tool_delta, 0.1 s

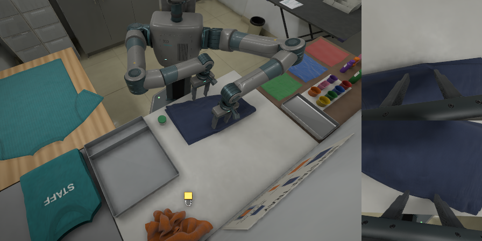R 122 859 698, 0 100 0, -88 0 -47, 71. L 226 859 506, 0 100 0, -89 0 -47, 71. Base. Camera 1715, 1 85 52, 100 -1 0

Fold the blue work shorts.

R500500506 L498500506 B500500500
